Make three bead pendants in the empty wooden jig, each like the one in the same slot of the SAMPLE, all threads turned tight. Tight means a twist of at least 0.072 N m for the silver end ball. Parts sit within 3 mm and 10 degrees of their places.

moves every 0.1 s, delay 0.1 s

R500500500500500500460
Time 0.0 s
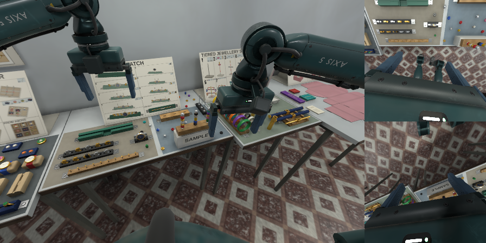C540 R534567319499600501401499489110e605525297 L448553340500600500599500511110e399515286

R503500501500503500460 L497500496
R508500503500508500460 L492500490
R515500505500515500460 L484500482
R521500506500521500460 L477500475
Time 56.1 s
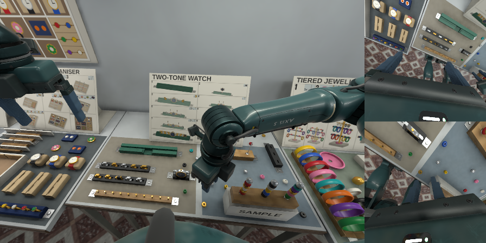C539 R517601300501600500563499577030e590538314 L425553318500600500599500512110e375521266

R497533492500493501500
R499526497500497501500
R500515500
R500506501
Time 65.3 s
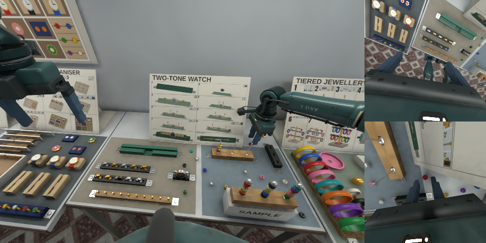C540 R576617360500600501500499600030e613545296 L425554317500600500599500512110e376521265

R500517500
R500510500
hold
hold
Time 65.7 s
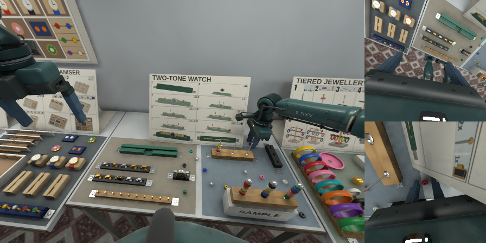C540 R577620358500600501501499600030e614545294 L426552316500600500599500511110e376519264

R500500500
R500500500500500500482
hold
hold
hold
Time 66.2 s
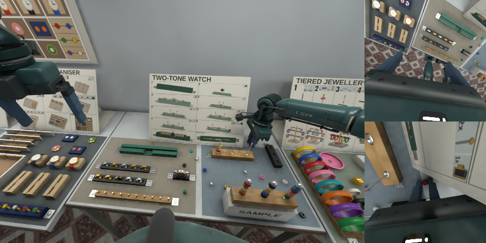C540 R577620358500600501501499600016e614545294 L426552316500600500599500511110e376519264

R500498500
R500490500500500500495
R500480500
R499467500
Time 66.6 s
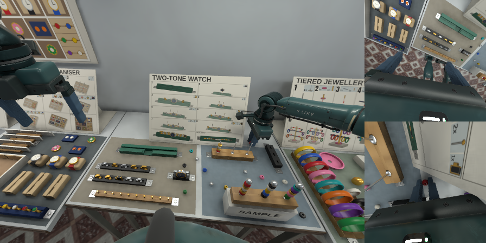C540 R578615358500600501501499600016e614543293 L426552316500600500599500511110e376519264

R498456498
R493452492
R486456485
R472472479
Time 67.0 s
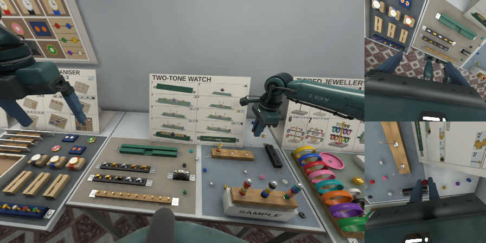C540 R574596355500600502501498600016e617537291 L426552316500600500599500511110e376519264

R459489476e495492505
R451499480
R448500486
R449500491
